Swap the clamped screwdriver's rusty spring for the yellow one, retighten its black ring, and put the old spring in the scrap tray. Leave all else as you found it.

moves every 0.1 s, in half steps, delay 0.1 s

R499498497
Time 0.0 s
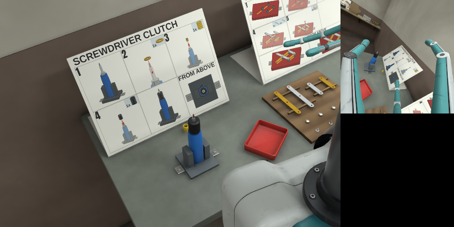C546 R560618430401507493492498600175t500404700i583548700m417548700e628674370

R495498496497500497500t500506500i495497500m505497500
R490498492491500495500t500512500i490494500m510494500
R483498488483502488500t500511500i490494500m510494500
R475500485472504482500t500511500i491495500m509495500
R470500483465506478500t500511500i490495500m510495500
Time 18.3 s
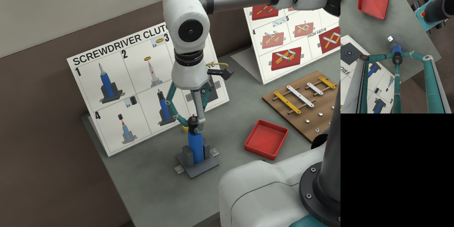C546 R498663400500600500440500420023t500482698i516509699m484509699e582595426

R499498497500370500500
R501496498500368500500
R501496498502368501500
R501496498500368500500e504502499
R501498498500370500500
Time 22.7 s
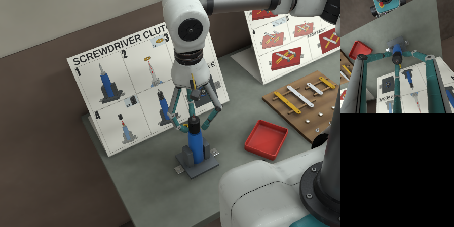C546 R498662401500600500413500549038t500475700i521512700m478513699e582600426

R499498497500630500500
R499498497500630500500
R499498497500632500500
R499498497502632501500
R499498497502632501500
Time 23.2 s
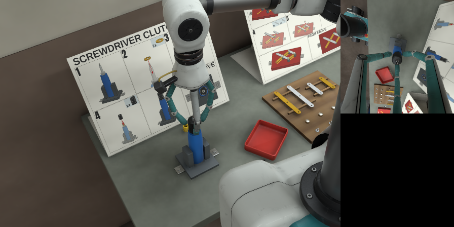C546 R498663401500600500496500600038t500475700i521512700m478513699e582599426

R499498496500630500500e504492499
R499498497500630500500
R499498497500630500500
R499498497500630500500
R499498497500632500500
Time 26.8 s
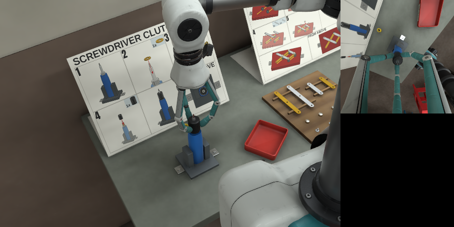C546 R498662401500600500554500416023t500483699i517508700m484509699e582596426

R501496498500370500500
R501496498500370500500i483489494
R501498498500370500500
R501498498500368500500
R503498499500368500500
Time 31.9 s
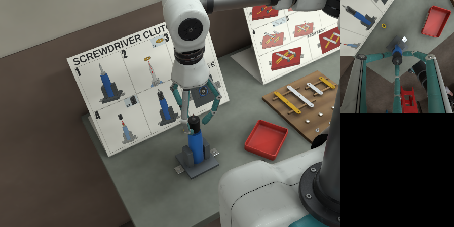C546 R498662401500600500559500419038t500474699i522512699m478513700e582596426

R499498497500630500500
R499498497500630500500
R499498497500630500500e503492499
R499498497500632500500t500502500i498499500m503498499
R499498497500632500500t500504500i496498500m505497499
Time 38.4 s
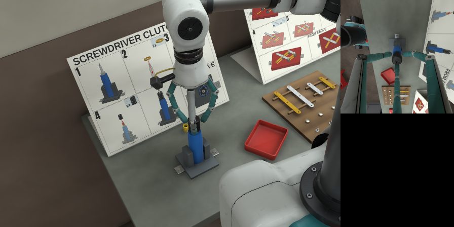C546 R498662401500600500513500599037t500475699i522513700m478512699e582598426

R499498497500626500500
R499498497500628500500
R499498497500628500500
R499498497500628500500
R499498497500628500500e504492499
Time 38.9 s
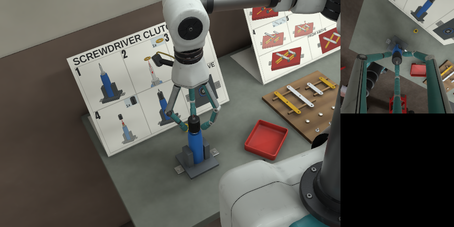C546 R498662401500600500590500543037t500475699i522513700m478512699e582598426

R499498497500628500500
R499498497501628498500
R499498496500628500500
R499498497500628500500
R499498497500628500500
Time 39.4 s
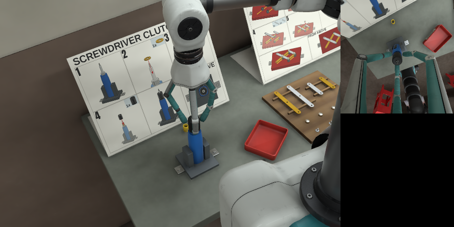C546 R498662401500600500585500447037t500475699i522513700m478512699e582596426

R499498497500628500500e504490499
R499498497500626500500
R499498497500622500500t500502500i497498500m502499500
R501498496500598500500t500505500i496497500m504498500
R501498498500570500500i496497500
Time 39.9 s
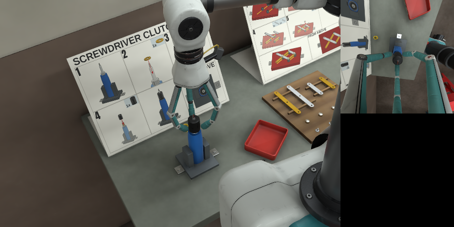C546 R498662401500600500503500400036t500475699i521512700m479512699e583594425

R499498497500538500500t500505500i495497500m504498500
R499498497t500505500i495497500m504498500
Rt500505500i499500500m499500500
Rt500503499i495498498m504497499
Rt500507497i488494495m510494496
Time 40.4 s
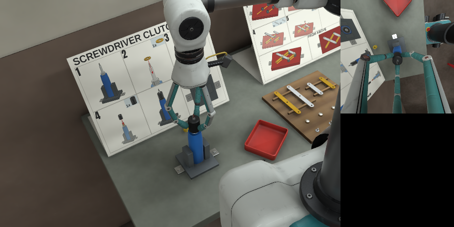C546 R498662401500600500471500404026t500482700i517509700m482511700e583594425

R499498497501492498500t500511495i483490493m516490494
R499498497501454498500t500511496i483491494m516491494
R499498497500412500500
R499498497500382500500t500509498i486492496m514494496
R499498497500372500500t500507498i489493496m512495496
R499498496500368500500
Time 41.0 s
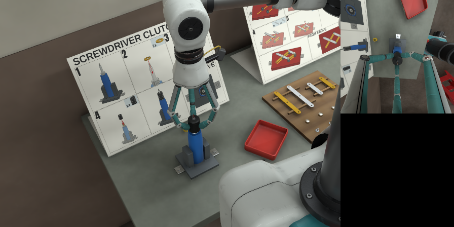C546 R498662401500600500515500401024t500483699i515509699m483509699e583595426

R499498496500368500500m512495496e506500500
R499498497500368500500
R499496497502368501500
R499498497500368500500
R499498496500370500500
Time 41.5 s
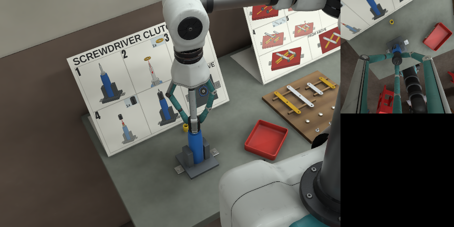C546 R498662401500600500592500461024t500482699i515509699m483509699e582596426

R499498496500370500500t500509497i489493496m513496496
R501498496500368500500t500510497
R501498498500368500500i487492495m514495495
R501498498500368500500t500511497i485492495m515493495
R501496498500368500500t500512496i484492494
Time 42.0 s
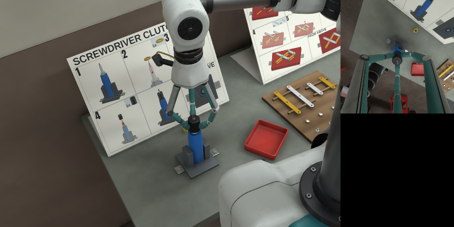C546 R498662400500600500581500559024t500482699i516508699m484510699e582598426

R501496498502368501500
R501498498502368501500m515492495e506500500
R501498498500370500500
R501498498501370498500
R500496500500368500500
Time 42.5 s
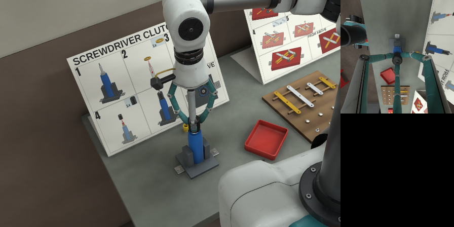C546 R498662400500600500492500600023t500482698i516508699m484510699e582598426

R500496500500368500500
R500496500500368500500
R498496499501370498500
R499494497501376498500
R499492497500414500500
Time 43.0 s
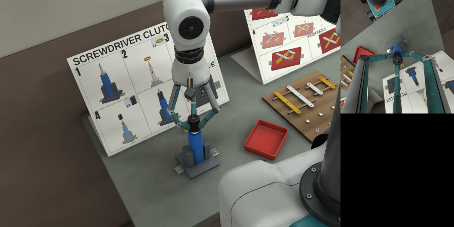C546 R498661400500600500410500545023t500483698i516508699m484510699e582600426

R499488497
R499486497502488501500
R499486497t500508498i485494495m513492496
Rt500506499i487495496m510494497
hold
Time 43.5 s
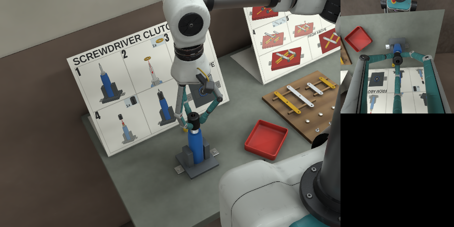C546 R498659401500600500400500508024t500483698i516508699m484510699e582599426

Ri488494496m511494496
Rt500507498
hold
R499494497
R499480497
R497458495
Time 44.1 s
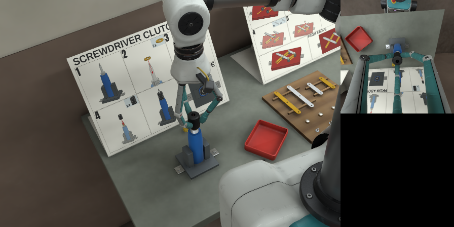C546 R498659401500600500400500508024t500482699i516509699m483510699e582599426

R495426490500502500500e494458498
R491408478500506500500e484448497
R474432445500510500500e461454495
R460478413500514500500e434482495
R452526397501516498500e422504495
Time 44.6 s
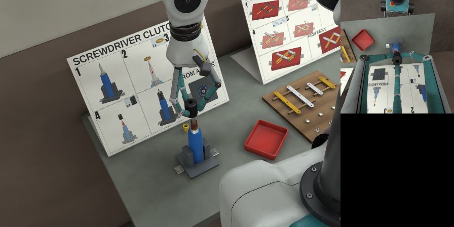C546 R496645397499600500401499512024t500482699i516509699m483510699e578590425

R455560402498518499500e428526495
R464586420498518499500
R472604438499518502500
R481616456500518500500
R489624471500516500500t500509498i487493496m513494496
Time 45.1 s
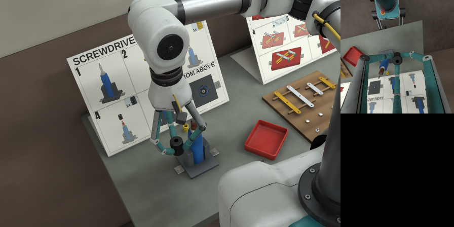C546 R487659378500600500403500525024t500482699i516509699m483510699e561595424

R495626484500516500500t500508498i488494496
R497624491499514502500i487494496
R499612496499510502500t500509497i485493495m514493495
R499594497t500510497i484492494m515492494
R499566497t500509497i485493495m514492495
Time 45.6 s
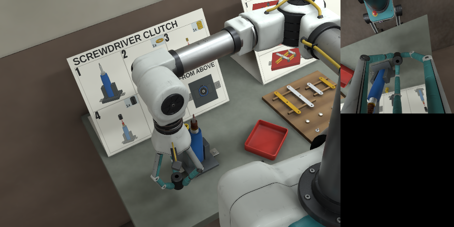C546 R486687374501600500407501536024t500483699i516509699m484510699e559611423

R499540497t500505499i491496497m508495497
R499518497t500502499i497499499m503499499
Rt500499500i501500500m500501500
Rt500499500i501500500m499501500
Rt500498500i501501500m499501500
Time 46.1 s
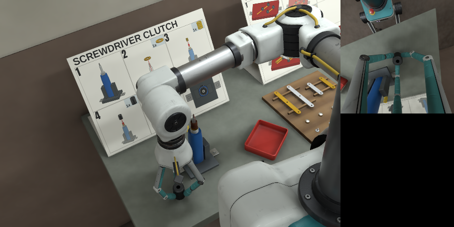C546 R485696374500600500407500537026t500482699i517509700m483511699e559616422

Rt500498500i502501500m498501500
Rt500494500i505503500m495502500
Rt500494500i505503500m496502500
hold
Rt500498501
hold
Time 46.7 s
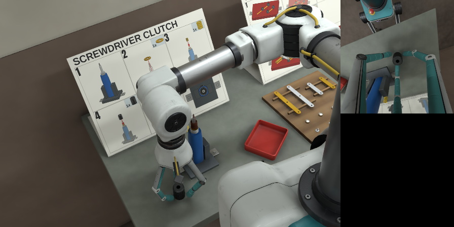C546 R485696374500600500407500537041t500473700i523513700m477514699e559616422

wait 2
R499480497500502500500
R501456498499504502500t500504500i497499500m502499501
R501420498499510508500t500503499i497499499m502498500
R504394499499516516500t500507498i491495498m508495498
R508378503498524525500t500501500i499499500m501499500
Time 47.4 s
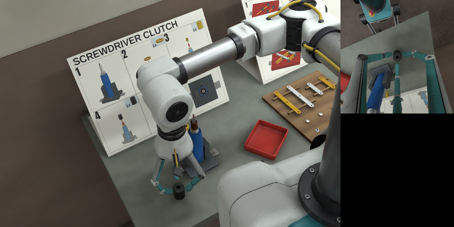C546 R485687374497600499408497540035t500477699i521512699m479512699e561613423

R511376506497528528500t500504499i496498499m504497499
R514382513494530530500t500498501i502501501m498501501
R518390521492530531500i502501501
R523400533491530533500
R528412543489530532500
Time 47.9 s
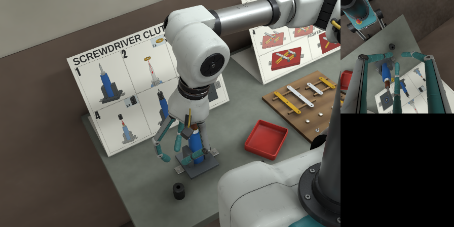C546 R487660377474597499422480560031t500478699i519511699m481511699e577603426

R532426555487530532500
R538440568485530531500
R546460583483528530500e664530458
R550480591483528530500
R540514570487524527500
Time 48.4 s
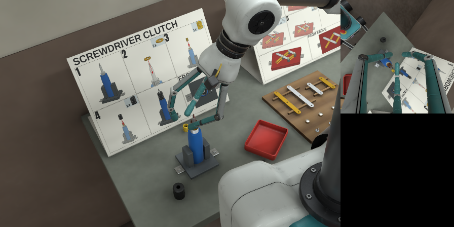C546 R494646392451587498445471578032t500478700i519511700m481511699e607604422

R525548544489518520500
R509566518494510513500
R501570504
R497562497
R497550497
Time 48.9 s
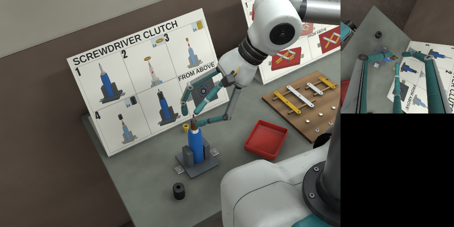C546 R498657401440580498457470585032t500477700i519511700m481511699e627614413

R499530497
R499512497
hold
Rt500503500i497499500m502499500
Rt500505500i495498500m504498500
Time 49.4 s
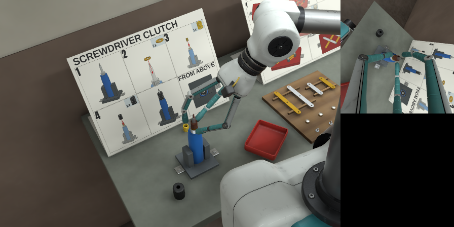C546 R498662401440580498457470585032t500478700i519511700m481511699e628618411

Rt500505500i496497500m504498500
Rt500505500i496497500m504498500
Rt500505500i496497500m504497500
Rt500505500i495498500m504497500
Rt500501500i499500500m504497500
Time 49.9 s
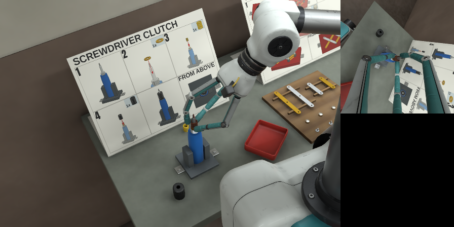C546 R498662401440580498457470585017t500485700i513507700m487508700e628618411

Rt500504498i495497498m505497498
Rt500508497i490494496m509495496
Rt500506498i493496497m505497497
Rt500505499
Ri494498498m505496498
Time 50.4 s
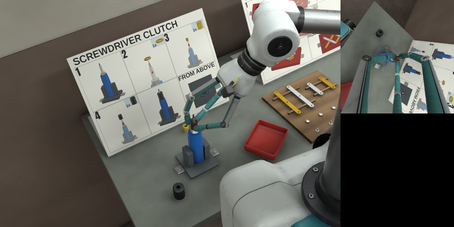C546 R498662400440580498457470585015t500486699i512506699m488508699e628618411

hold
hold
R499482497t500505498i494497498m505495498
R501460498
R501424498501502498500t500506498i493497497m506495498
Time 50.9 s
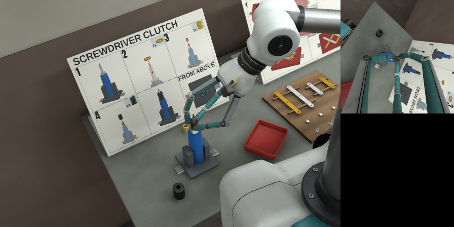C546 R498661401440580498457470585015t500486699i512507699m488507699e628617412

R511404499499504496500t500507498i492496497m507495498e497450509
R542414508498508493500e528448491
R577444515497512491500t500505498i496498499
R604476523498514489500t500504499i498499500m506495498
R614500526496516488500
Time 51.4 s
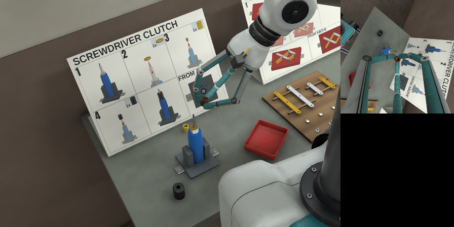C546 R507645403444583501461473588014t500487699i510506699m487507699e631608411

R614520526496516486500i497498499
R610536524496518486500
R602552522499520485500
R592568521499520485500
R575584517499520485500
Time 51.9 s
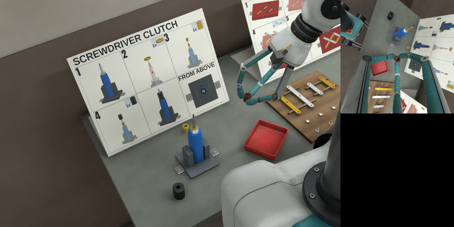C546 R533653409452588506471478593014t500487699i511506699m487507699e652606394

R559598514499520485500
R542610508499520485500
R527614503500518487500
R513602500501516490500t500505498m507494497
R503582497501512492500t500506498i495498498m508493496e494516506
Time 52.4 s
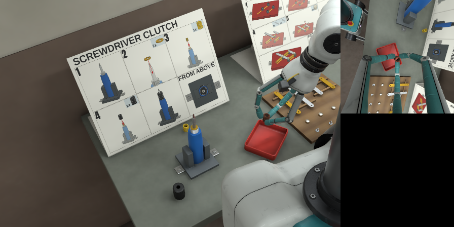C546 R545677413463592511483482597014t500487699i511506699m487507699e658608386

R499552497i494497498m508492496e496510505
R497528497i496498499m507493497e502502501
R499512497t500504499i498499500m505495498
R499502497
Ri498499499m506494498
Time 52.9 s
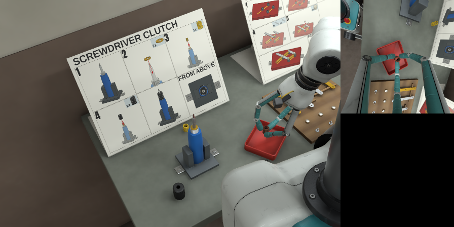C546 R546687413466593513487482598014t500487699i511506699m487507699e657611388

hold
hold
R501510498
R503524499
R504540499
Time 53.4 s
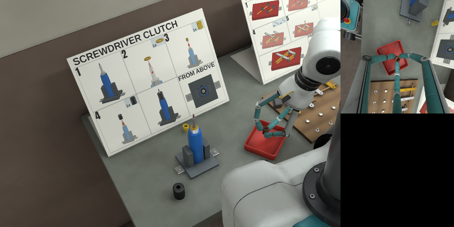C546 R546688413466593513487482598014t500487699i511506699m487507699e657611388

R503548499
R501542498
R499528497t500504499m505496498
R499512497t500501500i499500500m502499500
R499504497t500499500i501500500m499500500
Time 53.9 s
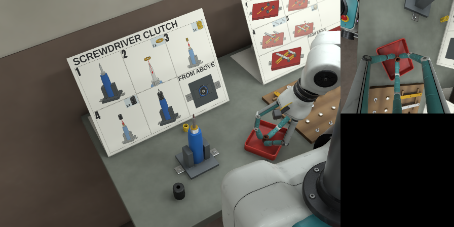C546 R547696413466593512487482598014t500487699i511506699m487507699e657614387

Rt500499500i501501500m499500500
Rt500498500i502501500m498501500
Rt500498500i503502500m498501500
Rt500495500i505503500m496502500
Rm497501500
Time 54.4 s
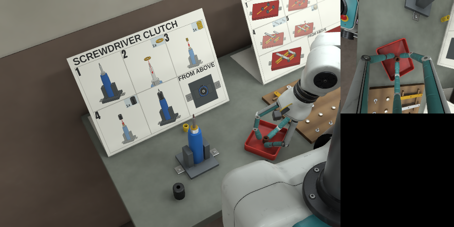C546 R547697413466593513487482598021t500483700i514508699m484509700e657614387

hold
Ri501501500m499501500
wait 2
R499482497
R494466498
R479446506502496507500
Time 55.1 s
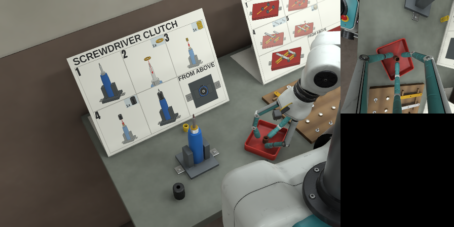C546 R547696413466593513487482598028t500480700i517510699m482510700e657614387

R458438511502490511500
R432452521503486516500
R408474528502484518500
R394492534502484518500
R389498534503484516500e438530557
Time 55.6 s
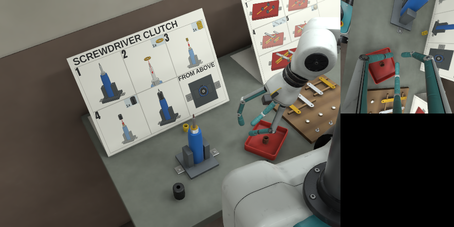C546 R533686417456589511480479596028t500480700i517510699m482510700e653614392

R390498532505484516500
R392498533505486516500
R392500531506486519500
R397502531506486519500
R418514525505488516500
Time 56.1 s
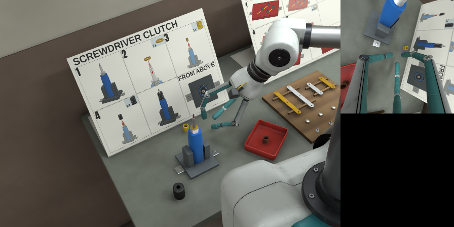C546 R508686425444583507472473592028t500480700i517510699m482510700e637622405

R444524517504490512500
R470524507504494508500
R487516502503498505500
hold
R499502497
